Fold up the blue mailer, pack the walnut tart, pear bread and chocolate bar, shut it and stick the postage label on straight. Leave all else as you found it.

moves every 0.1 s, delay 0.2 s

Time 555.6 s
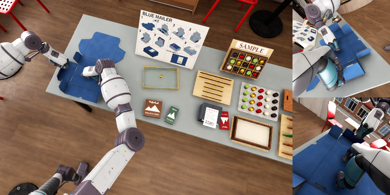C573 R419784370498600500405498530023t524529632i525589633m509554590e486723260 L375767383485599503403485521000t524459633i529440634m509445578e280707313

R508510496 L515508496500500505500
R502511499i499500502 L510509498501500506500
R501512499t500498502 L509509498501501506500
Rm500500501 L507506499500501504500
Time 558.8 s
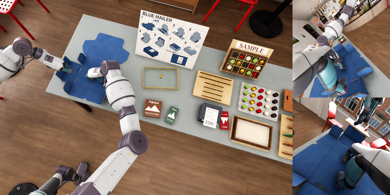C573 R424784368498600500405498530023t524528632i525589633m509554591e488722258 L383750364520598507406516531031t523479638i525410635m509446592e264711302

L490527470508502497500t500497497
L494535481508502497500t500497498
L499526491t500497499
L501510498
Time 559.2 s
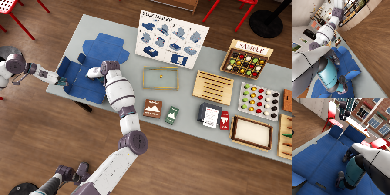C573 R424784368498600500405498530023t524528632i525589633m509554591e488722258 L379760351524595519408516535027t524475633i525410635m509446592e252713289

L501501502t500499500
hold
hold
L501501502500500500500
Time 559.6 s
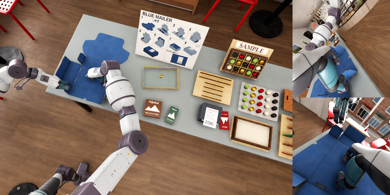C573 R424784368498600500405498530023t524528632i525589633m509554591e488722258 L379762350525595520408517536025t524473633i525410635m509446592e251714288

L499506501t500497500i500503500
R501513499 L495513499501500500500t500495500i500505500
R501514499 L495518499
L499518501t500499500i500501500
R502515499 L503517504t501496499i501504499m500500498
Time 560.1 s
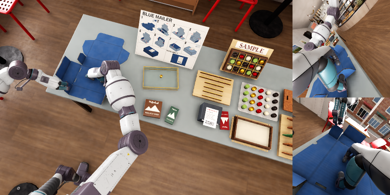C573 R424784368498600500405498530023t524528632i525589633m509554591e488722258 L377767349525595521408516536019t524469633i525414635m509446592e250715287

L504517505t500501500i500501500m500499501e504504502
L503513504t500501500i500502500m500500501
Ri499501502 L501508503t500497499i500505499m500500498
Rm500500499 L501504502t500501500i500500501m500500502
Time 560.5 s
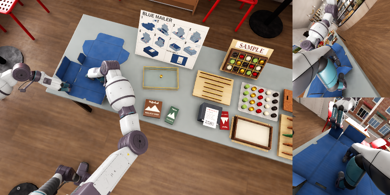C573 R424784368498600500405498530023t524528631i525589633m509554591e488723258 L378772350525595521408517536017t524469633i526416635m509446591e252717287

Ri500500502 Lt500500501i500498501
Rm500500498 Lt500501501m499499504
Lm499499504
hold
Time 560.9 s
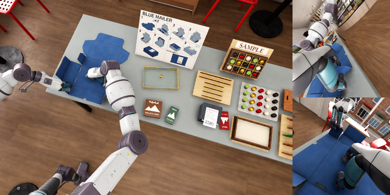C573 R424784368498600500405498530023t524528631i525589633m509554590e488723258 L378772350525594521408517536017t524468634i526415635m508446591e252717287

hold
Lt500498500i500502500
Lt500495500i500505500m500500502
Lm500500501
Li501505500
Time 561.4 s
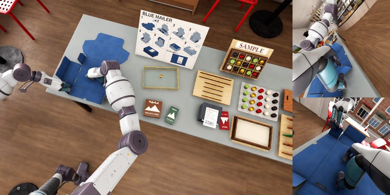C573 R424784368498600500405498530023t524528631i525589633m509554589e488723258 L378772350525594521408517536013t524465633i526418635m508446592e252717287

Li501505500
Lt500499500i501505500
Lt500498500i500505500
Lt500497500i500505500
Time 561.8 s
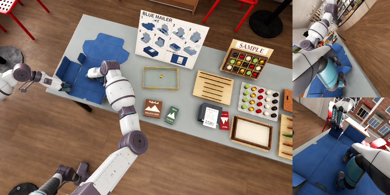C573 R424784368498600500405498530023t524528631i525589633m509554589e488723258 L378772350525594521408517536008t524463633i527423636m508446591e252717287

Lt500497500i500505500
Lt500496500i501505500
Lt500496500i501505500
Lt500496500i500500499
